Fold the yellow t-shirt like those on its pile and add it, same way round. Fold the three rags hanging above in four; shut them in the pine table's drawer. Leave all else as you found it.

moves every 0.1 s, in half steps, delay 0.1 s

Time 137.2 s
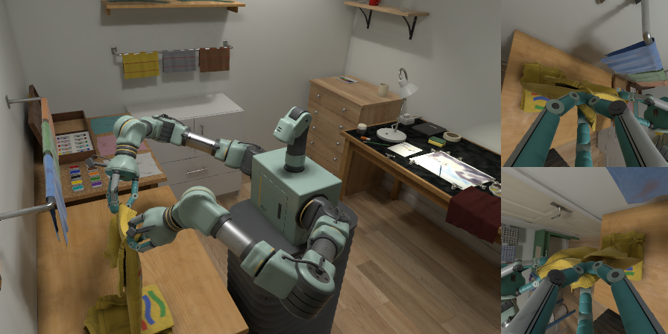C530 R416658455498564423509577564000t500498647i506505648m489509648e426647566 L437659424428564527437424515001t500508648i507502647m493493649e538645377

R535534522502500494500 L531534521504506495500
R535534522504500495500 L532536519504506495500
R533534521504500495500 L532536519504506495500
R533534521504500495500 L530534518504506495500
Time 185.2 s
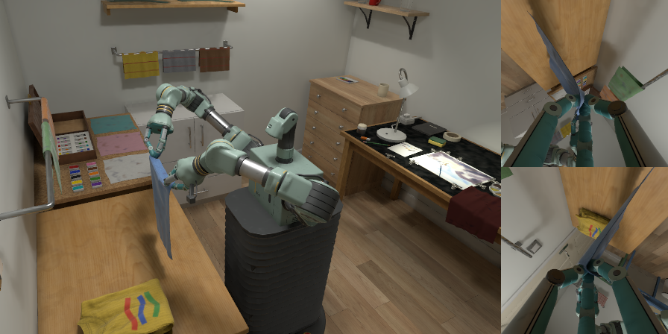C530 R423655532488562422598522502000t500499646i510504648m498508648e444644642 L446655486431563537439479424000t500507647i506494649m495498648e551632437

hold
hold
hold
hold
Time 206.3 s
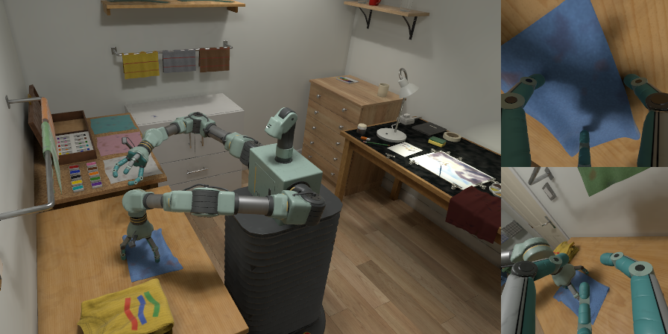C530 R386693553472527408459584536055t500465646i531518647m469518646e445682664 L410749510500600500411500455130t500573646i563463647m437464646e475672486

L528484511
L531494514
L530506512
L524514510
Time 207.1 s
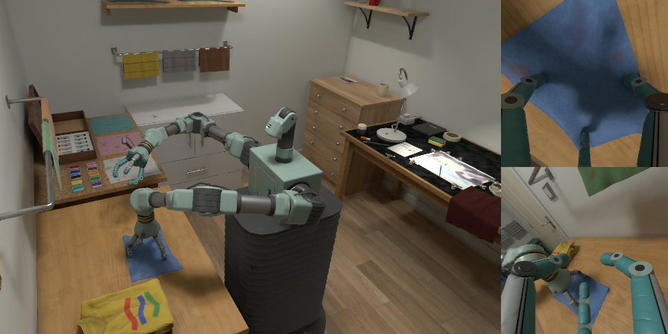C530 R386693553472527408459584536055t500465646i531518647m469518646e445682664 L416751513500600500411500455130t500573646i563463647m437464646e476669483

hold
hold
hold
L504498499
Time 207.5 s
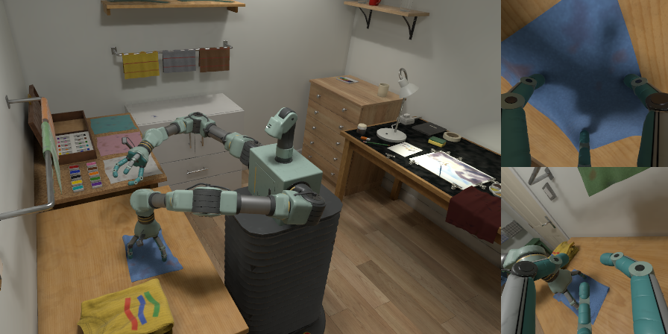C530 R387693553472527408459584536055t500465646i531518647m469518646e445682664 L416751513500600500411500455130t500573646i563463647m437464646e476669483

L504500499
L504502499
L503504499
hold
L503502499
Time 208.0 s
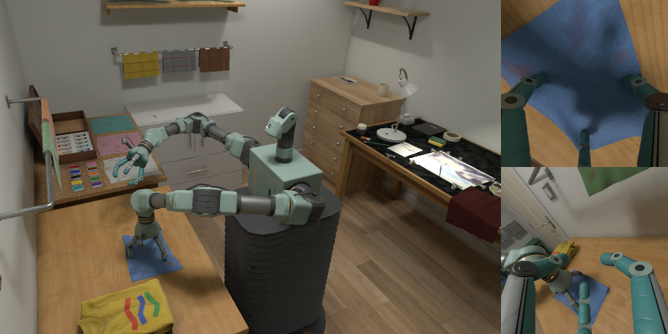C530 R387693553472527408459584536055t500465646i531518647m469518646e445682664 L416752513500600500411500455130t500573646i563463647m437463646e476670483

hold
Li500501500m500500501
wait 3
L504502499500498500500m500501500
L506502496498492499500
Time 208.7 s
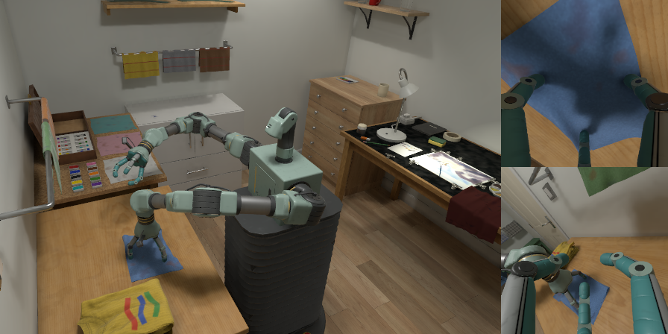C530 R387693553472527408459584536055t500465646i531518647m469518646e445682664 L416752513500600500411500455130t500573646i563463646m437463647e476670483

L509502492497482501500
L512500489497470501500
L515500486499462502500m501502500
L518500485500456500500m502502501
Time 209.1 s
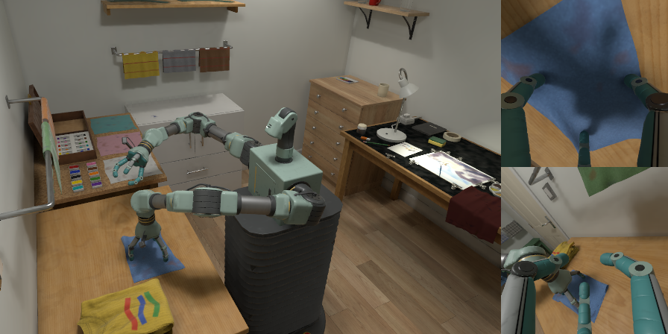C530 R387693553472527408459584536055t500465646i531518647m469518646e445682664 L417752512500600500417500444131t500573646i563464646m436462646e477669482

L518502483500454500500
L520502485500454500500i499499501m502502501
L520502485500454500500
L521502486500454500500m502503501
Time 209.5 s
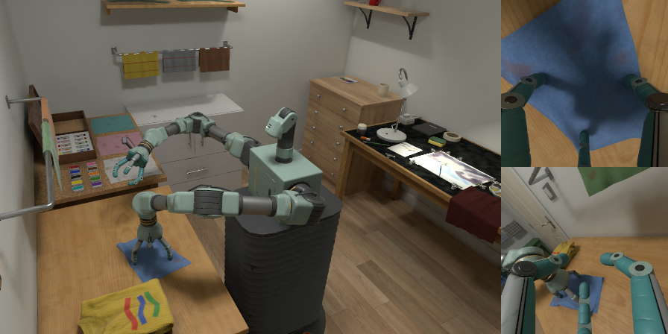C530 R387693553472527408459584536055t500465646i531518647m469518646e445682664 L419752510500600500432500426131t500573646i564464647m436463646e478668479

L522502484498454499500
L523502487497454501500m502503501
L523502487499454502500
L523502487499454502500i499499500
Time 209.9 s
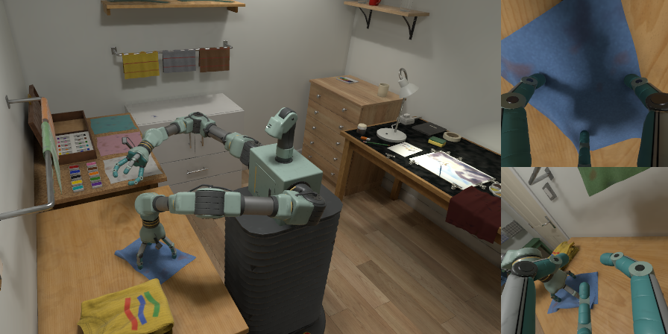C530 R387693553472527408459584536055t500465646i531518647m469518646e445682664 L422752508500600500452500412130t500573646i563464647m436463647e480666476

L524502485500454500500
L525502487500454500500m503502500
L525502487500454500500i500498499
L525502487500454500500
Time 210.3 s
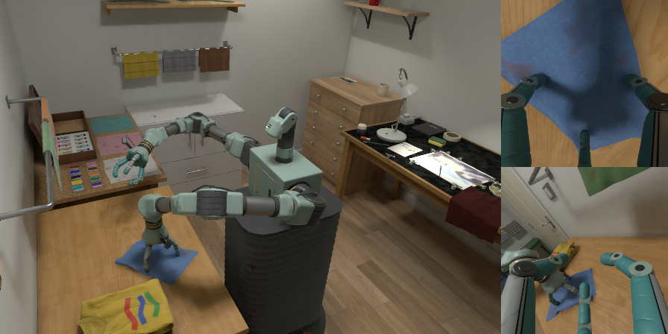C530 R387693553472527408459584536055t500465646i531518647m469518646e445682664 L425752506500600500475500403129t500573646i563464647m437464647e481664473

L525502487498454499500
L527500488498454499500i500499500m501501501
L527500488498454499500
L527502488500454500500
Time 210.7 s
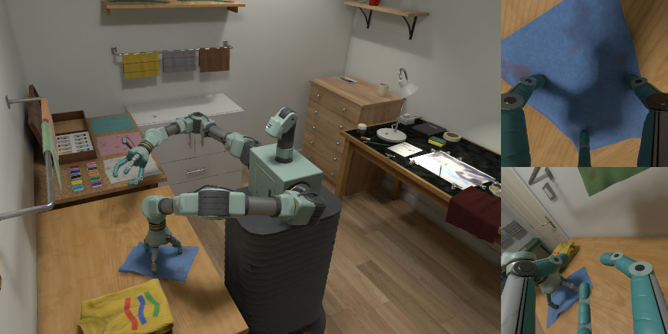C530 R387693553472527408459584536055t500465646i531518647m469518646e445682664 L429752504500600500499500400130t500573646i563463646m437463646e483662470

L527502488500454500500
L527502488500454500500
L529502489498454499500
L529502489498454499500
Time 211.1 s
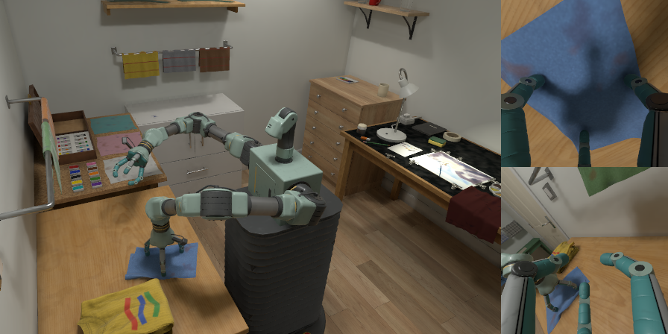C530 R387693553472527408459584536055t500465646i531518647m469518646e445682664 L433752503499600500526500403130t500573646i563463646m437463647e485660468

L528502490498458499500
L524502491500464500500i500500501
L519502494500474500500
hold
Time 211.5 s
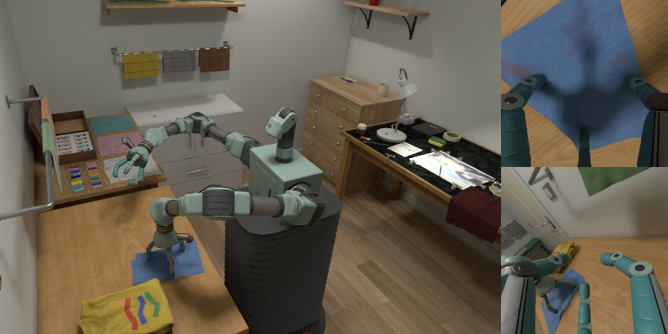C530 R387693553472527408459584536055t500465646i531518647m469518646e445682664 L436752502499600500542500409130t500573646i563463647m437464647e487659466

Li500501500
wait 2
Li501500500
L510502501498498499500
L518502504
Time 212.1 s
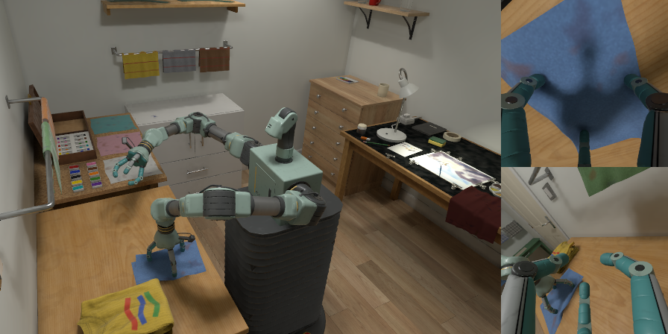C530 R387693553472527408459584536055t500465646i531518647m469518646e445682664 L436752502499600500544500410130t500573646i563463647m437464647e487658465

L530502510498496499500t500501500m501501500
L540502513498494499500m501501500
L546502515
L547502516500494500500t500499500i500501500
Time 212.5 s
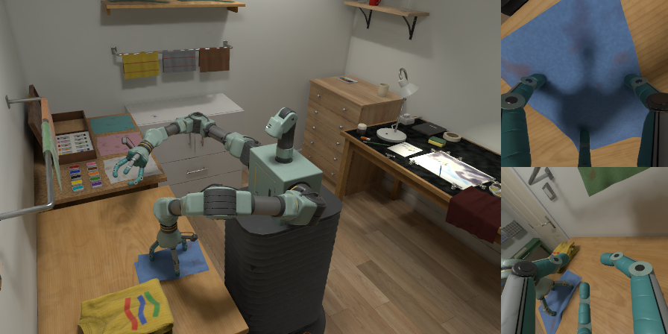C530 R387693553472527408459584536055t500465646i531518647m469518646e445682664 L440752503499600500546500411130t500574646i563463647m437464647e488656465

L547502518500494500500t500499500
L545502517500494500500
L541502516498494499500
L534502513
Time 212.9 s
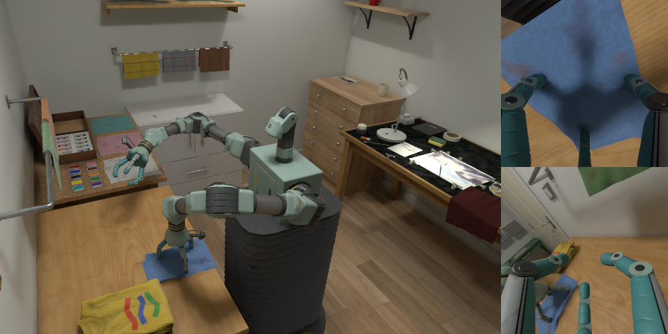C530 R387693553472527408459584536055t500465646i531518647m469518646e445682664 L446752506499600500549501413130t500573646i563463647m437464646e490654464

L523502508m501500500
Li501501500
L508502501m502500501
hold
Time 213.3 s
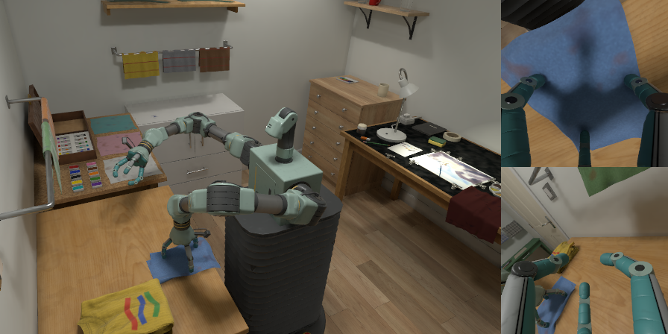C530 R387693553472527408459584536055t500465646i531518647m469518646e445682664 L449752507500600500550500414130t500573646i563463646m436464646e490654464

Lm502500501
hold
L504498499
L504484499t500501500
L504468499
L504452499
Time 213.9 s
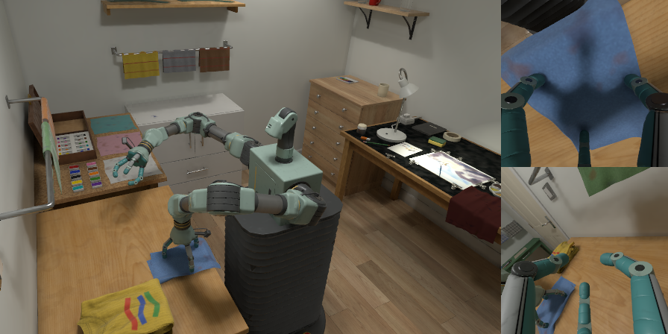C530 R386693553472527408459584536055t500465646i531518647m469518646e445682664 L450751507500600500550500414130t500573646i564464647m438463647e490652464

L504446499i500499500m499500500
L504460499t500499500i499499500
L503476499
hold
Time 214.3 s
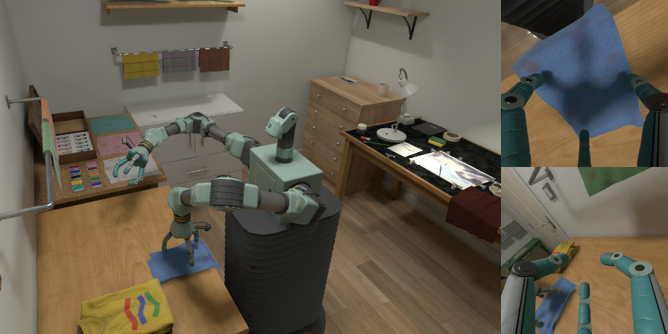C530 R387693553472527408459584536055t500465646i531518647m469518646e445682664 L450744507500600499550500413130t500573646i563463647m437464647e493648464

hold
hold
hold
R503496497 L501486496501510504500t500492500i493505500m506504499
R504494495 L500476494499522508500t500488500i490506500m509505499
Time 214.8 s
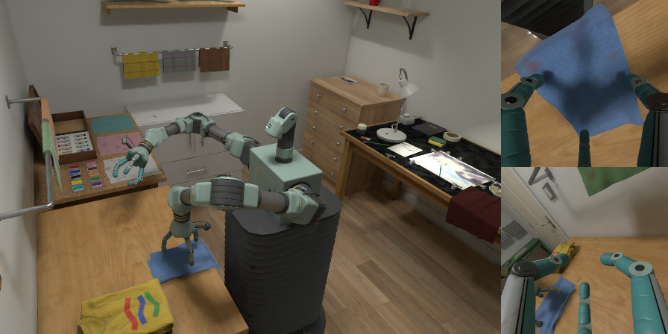C530 R387693553472527408459584536055t500465646i531518647m469518646e445682664 L450744507500600499550500413129t500572646i563464647m437464647e493648464

R501494490 L498458487498540514500i490506500m509505499
R502492488 L496446482496554518500t500494500i489506500m510506500
R501492484 L491438476495564522500t500496500i489506500m511507500
R500490481 L490434473495568522500t500495500i489506500m511506500
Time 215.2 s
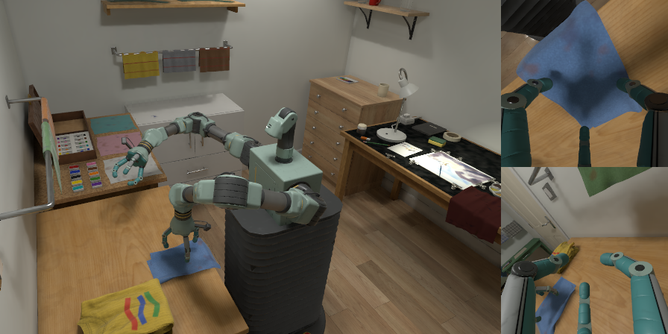C530 R386693552472527408459584536055t500465646i531518647m469518646e444681663 L449738505492600499531501405101t500560646i549471647m449471646e498644461

R501490479 L488434473494570523500t500493500i490506500m511506500
R499490479 L487434470495570522500t500492500i490506500m511506500
R499490477 L485436468494570523500t500492500i490506500m510506500
R498490474 L484438465496570524500t500492500i496502500m504502500
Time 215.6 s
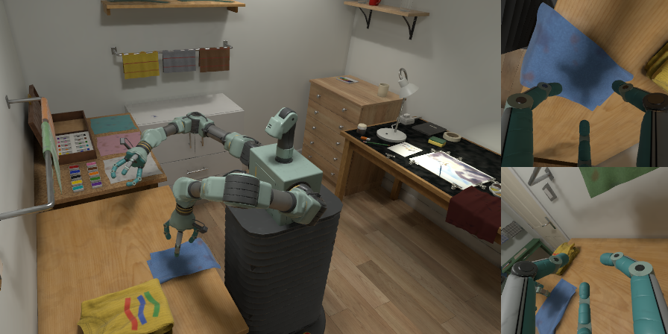C530 R386692549472527408459584536055t500465646i531518647m469518646e443680661 L446728501480598502493500400076t500552646i537479647m463478646e506640455

R498490474 L484440465496570524500t500488500i496502500m504502500
R498488474502500501500 L482442465494570523500t500488500i497502500m503502500
R499488472 L480444464489566526500t500498499i495503499m505503499
R499488472 L480446464482564530500t500491498i484509496m516509496
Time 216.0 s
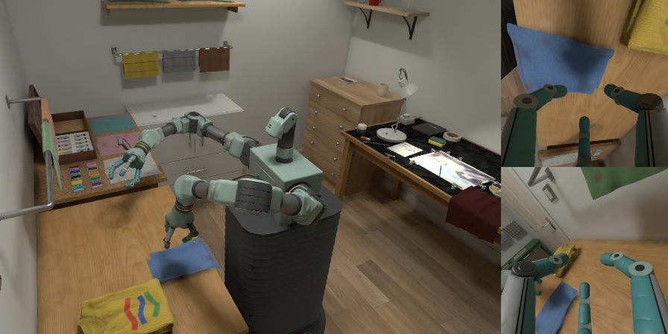C530 R385691545472527408459583537055t500465646i531518647m469518646e440679658 L443718496470595509457495410059t500539646i532482647m468481646e513640448

R497488470 L481448462477560532500t500497500i497502500m503501500
R497488470e482484471 L480450460474558536500t500488498i490506497m510506497e541492478
R496486467e483484469 L478450457471558537500t500501501i508496502m493496502e542496476
R497486463e482484467 L477452455470556539500
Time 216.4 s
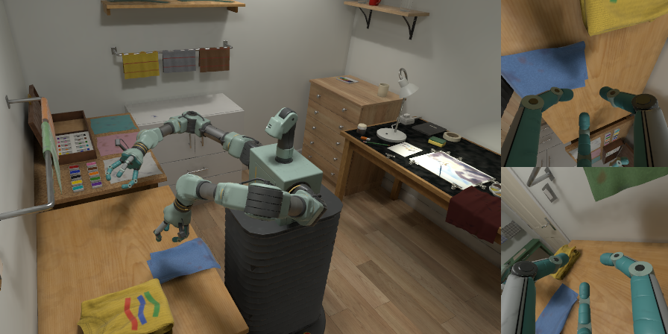C530 R384689541473527408459583537055t500465646i531518647m469518646e438676654 L438710490457590510432475431039t500531645i522487644m478487644e520639444

R495484463e480486464 L476454452470556539500i508495502
R496484461e481484462 L472454451470556539500
R494484460e481486462 L470456450470556539500
R495486458e482484460 L470456450470556539500
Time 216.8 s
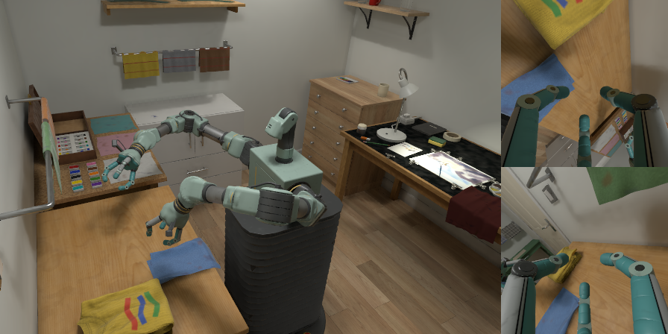C530 R383687535473527408459583537055t500465646i531518647m469518646e436673649 L433703483442581512423451460054t500535646i530483647m470482646e527641438

R495484458e482486460 L470458450470556539500
R495484458e482486458 L469458452470556539500
R495484458e482488458 L466460451470554539500
R494484456e483488456 L462458450468552540500
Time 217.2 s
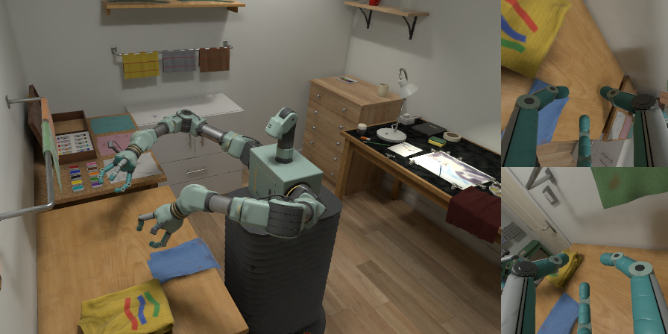C530 R381685528473527408459583537055t500465646i531518647m469518646e433671643 L428697475432570520427432492055t500535646i530482647m470482646e532647432

R493482451e481486449 L456454443466544546500
R491480444e481486443 L447450438462538551500
R490478440e480486439 L441450436461532555500
R491478438e481486435 L437450435460530556500
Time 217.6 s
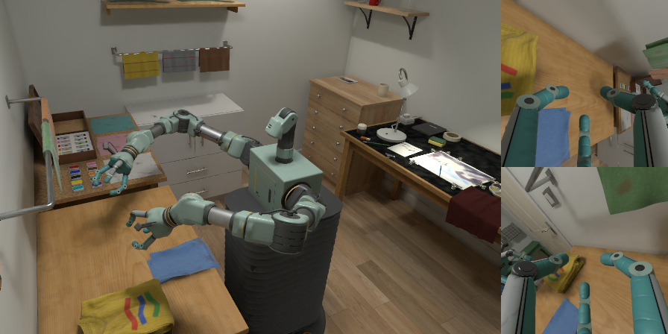C530 R380683520473527408459583537055t500465646i531518647m469518646e431668635 L420689467422557526448418522055t500535646i530482647m470482646e533655428

R491478438e482486433 L435454436462528557500
R490478440e484488434 L432458438462528557500
R492480447e486494441 L440464445467524550500
R495484458e488498452 L454472455472518539500
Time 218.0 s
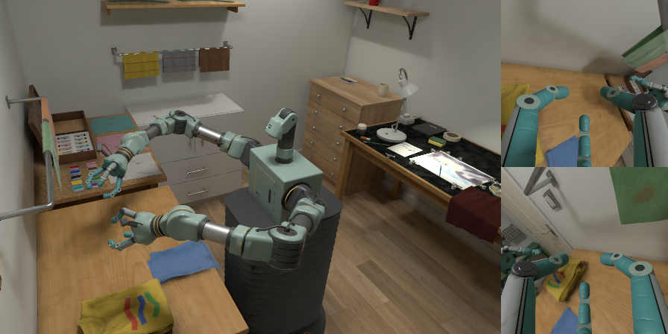C530 R378680511473528408459583537055t500465646i531518647m469518646e428666626 L409682457412537530479413545055t500536646i530482647m470482646e529666425

R498490474e492502468 L473482474483512526500
Re494502479
R503494499 L496494499
hold
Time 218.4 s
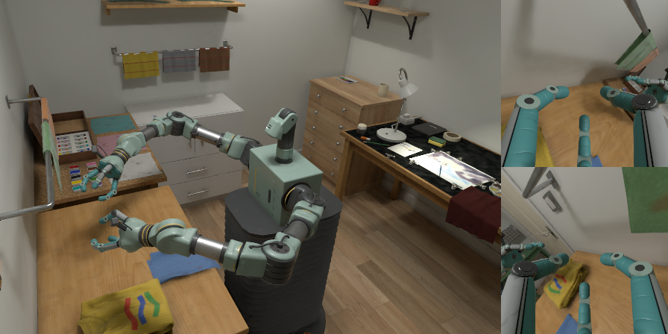C530 R377679506473528408459583537055t500465646i531518647m469518646e428665623 L404679452410527533494416554055t500535646i530482647m470482646e527673424

hold
hold
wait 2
R503498503 L504496506
hold
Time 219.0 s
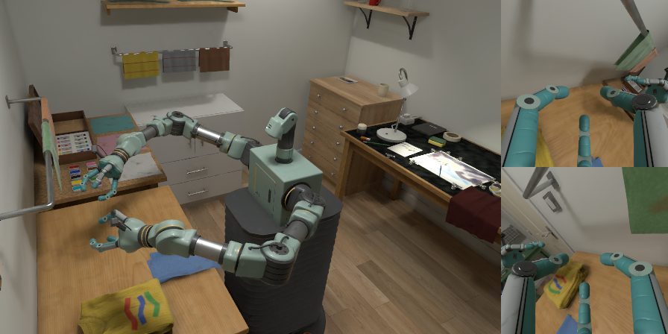C530 R377679506472527408459583537055t500465646i531518647m469518646e428665623 L403679452410527533495416554055t500535646i530482647m470482646e527673424

L503496505
hold
hold
B500497500
B500489500
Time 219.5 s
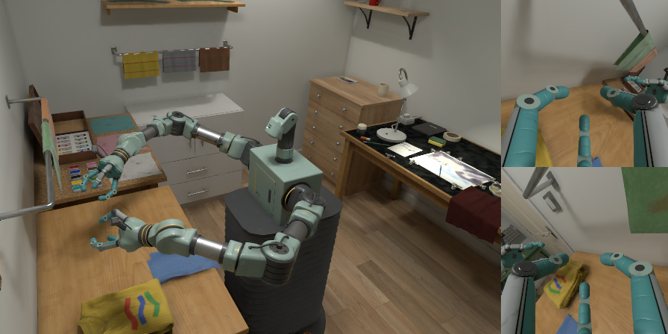C530 R377679506473527408459583537055t500465646i531518647m469518646e428665623 L403679453410527533495416554055t500535646i530482647m470482646e526673425

B500476500
R499498510 B500463500
B500452500
B500443500
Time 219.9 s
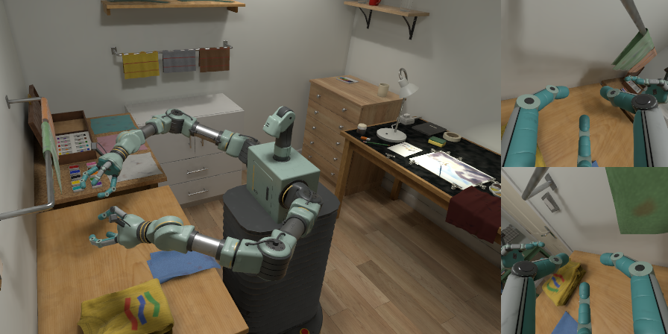C530 R372679515472528408459583537055t500465646i531518647m469518646e421665636 L399679462409527533495416554055t500535646i530482647m470482646e520672437

B500437500
B500434500
B500433500
B500435501
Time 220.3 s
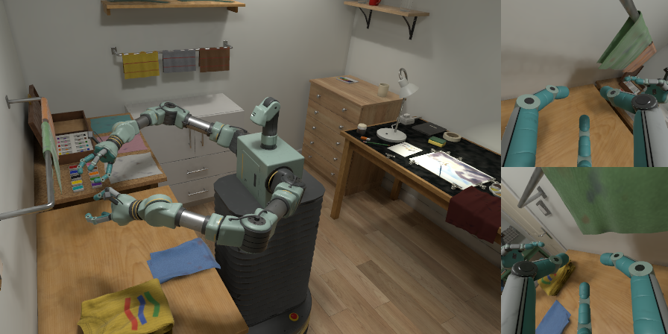C530 R360679540472527408459583537055t500465646i531518647m469518646e409665659 L386679486410527533495416554055t500535646i530482647m470482646e508673461

B500440501
B500447500
B500456499
B500468500
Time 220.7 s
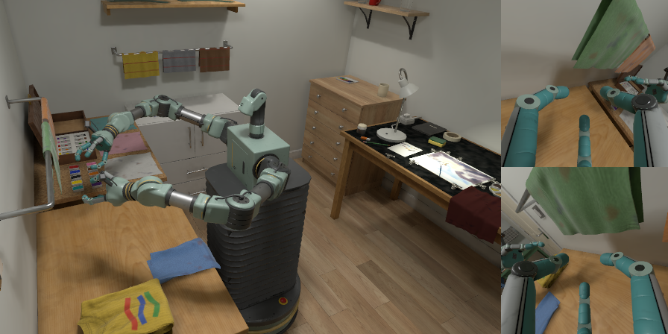C530 R348679562473527408459583537055t500465646i531518647m469518646e399665680 L375679508410527533495416555055t500535646i530482647m470482646e498673481

B500481500
hold
hold
hold
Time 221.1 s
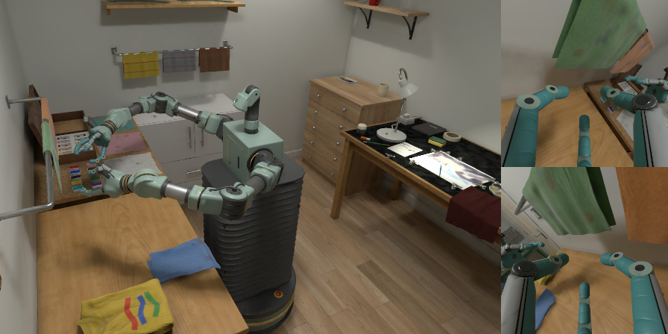C530 R346679568473527408459583537055t500465646i531518647m469518646e397665684 L372679514409527533495416555055t500535646i530482647m470482646e496673486

hold
hold
hold
hold
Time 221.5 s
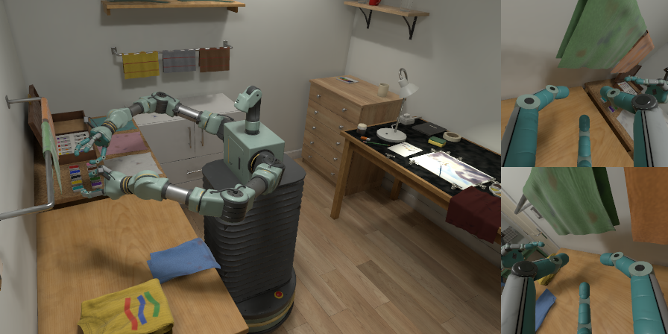C530 R346679567473527408459583537055t500465646i531518647m469518646e397665684 L373679514409527533495416554055t500535646i530482647m470482646e496673486

hold
hold
R497496497 L496498499
R487496494 L488500498
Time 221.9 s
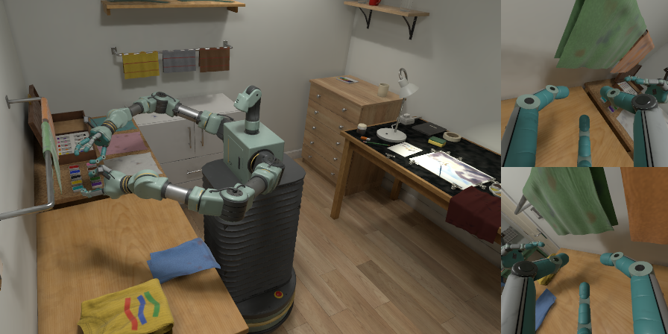C530 R346679567473527408459583537055t500465646i531518647m469518646e397665684 L373679514409527533495416554055t500535646i530482647m470482646e496673486

R474494489 L474502496
R465492484 L465502491
R460490481 L458502486
R458492480 L456502486
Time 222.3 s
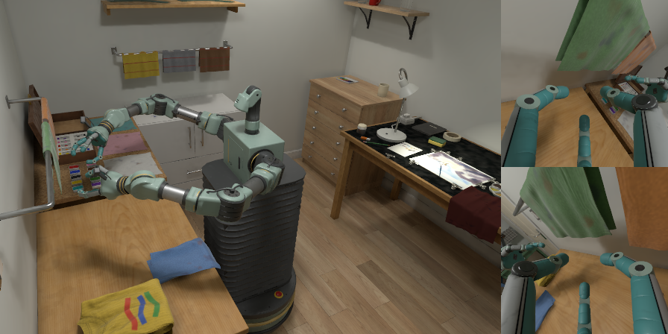C530 R341678565473527408459583537055t500465646i531518647m469518646e395668679 L367680512410527533495416554055t500535646i530482647m470482646e491675488

R459492478 L456500486497500501500
R457492477 L456500486
R457494477 L456500486
R459494478 L456498486
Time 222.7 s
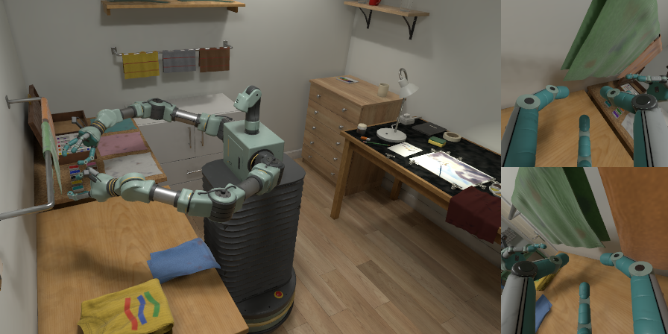C530 R334677562473528408459583537055t500465646i531518647m469518646e394671671 L361680510410527533495417555055t500535646i530482647m470482646e483677491

R465496480 L462500487
R473494485 L472498491
R484496491 L485498495
L494496498
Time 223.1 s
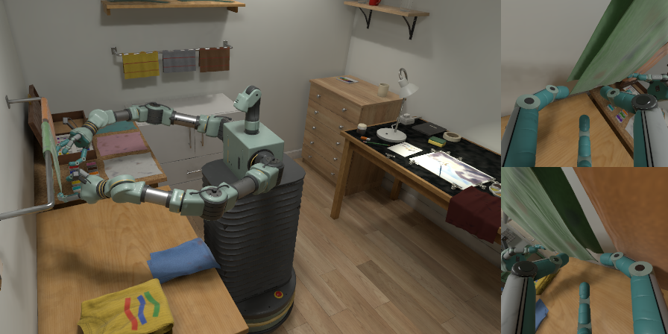C530 R328677559473528408459583537055t500465646i531518647m469518646e393673663 L355680508410527533495417555055t500535646i530482647m470482646e477678495

hold
hold
hold
hold
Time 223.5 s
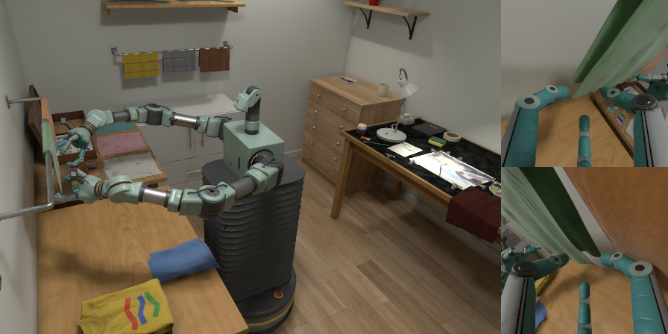C530 R327677558473527408459583537055t500465646i531518647m469518646e393673663 L354680507409527533495417555055t500535646i530482647m470482646e477678496

hold
R505496497 L503498505
R507496492 L499496510
R511496485 L496496518
R513496479497500501500 L492496523502500501500
R516496478 L491496527
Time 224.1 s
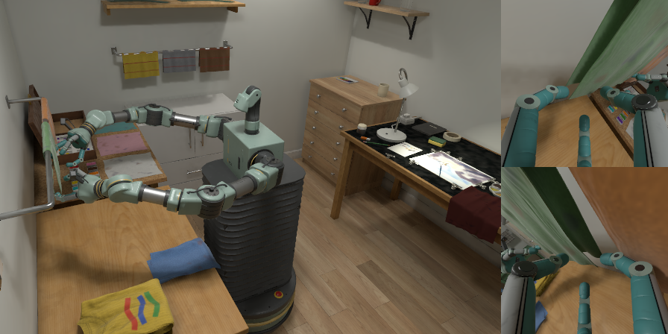C530 R328677556473527408459583537055t500465646i531518647m469518646e393673661 L353680509409527533495417555055t500535646i530482647m470482646e476678496

R516498476 L493494527
R520496479 L495492528
R521494482 L501490530
R524492491 L508490526
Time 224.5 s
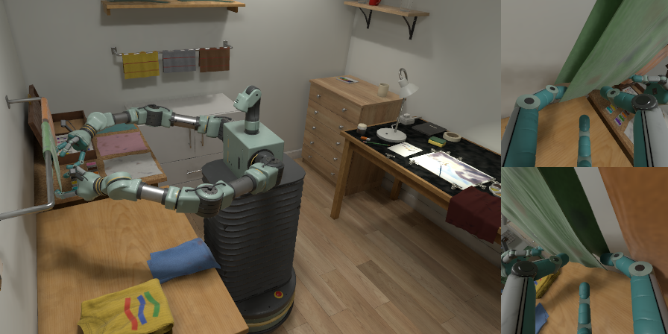C530 R330677552473526408458583536055t500465646i531518647m469518646e393672660 L351680513409527533495416555055t500535646i530482647m470482646e475677498

R527494501 L516490522
R528494509 L522490518
R530494512 L524490516
R528494511 L523492514
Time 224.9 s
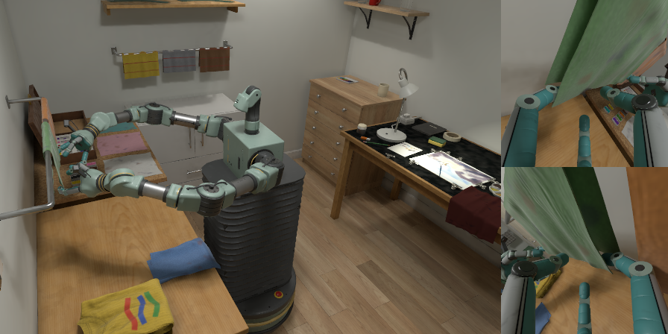C530 R334676553472526408458584536055t500465646i531518647m469518646e393671663 L354679516409527533495416555055t500535646i530482647m470482646e477676496

R522496511 L518494510
hold
R509498505 L507496504
hold
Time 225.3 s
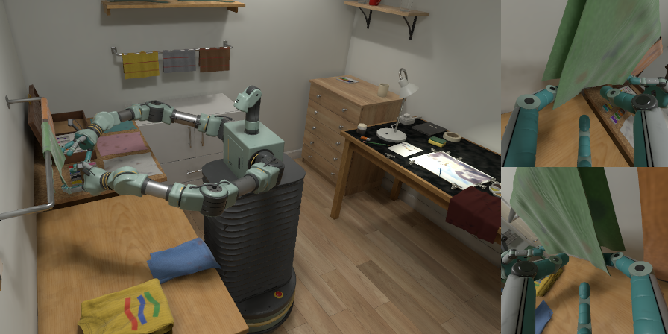C530 R336676554473526408458583536055t500465646i531518647m469518646e394670666 L356678517409527533495416555055t500535646i530482647m470482646e479675495

hold
hold
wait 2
R501496503t500504500i496498500m503498500 L503498499t500496500i496502500m503502500
R499496504i496497500 L503498497m504503500
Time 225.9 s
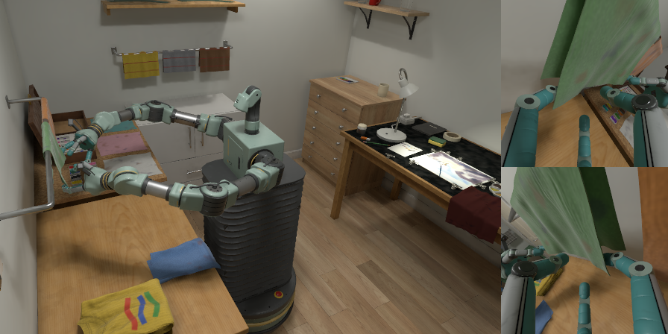C530 R336676554473526407458583536055t500465646i531518647m469518646e394669666 L356678517409527533495416555054t500535646i530482647m470482646e479675495

R496498505t500504500i496497500m504498500 L502498494t500496500i496503500
R494498504t500504500i496497500m504498500 L503498492t500496500i496503500m504502500
R494498504t500504500i495498500 L501496492t500496500i496503500m504502500
R496498505t500504500i495498500m503498500 L501496492t500496500i496502500m504502500
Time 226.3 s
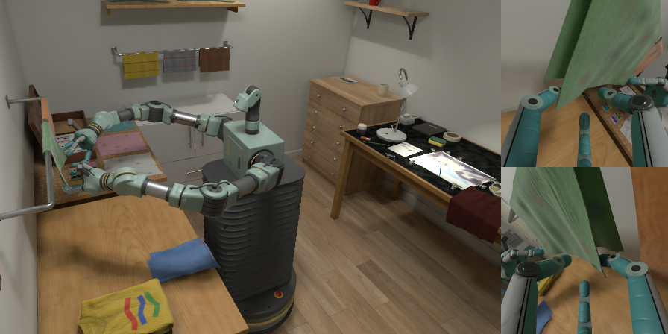C530 R335676555473526408458583536042t500471646i525514647m474515646e394670666 L355678516409527533495416555041t500529646i525486647m475486646e479675495

R496496505t500504500i495498500m503498500 L501496492t500496500i496502500m504502500
R496496505t500504500i496497500m503498500 L502496494t500496500i496502500m504502500
R494496504t500504500i496497500m503498500 L503498492t500496500i496502500m504502500
R496498505t500504500i496497500m503498500 L503498492t500496500i496502500m504502500
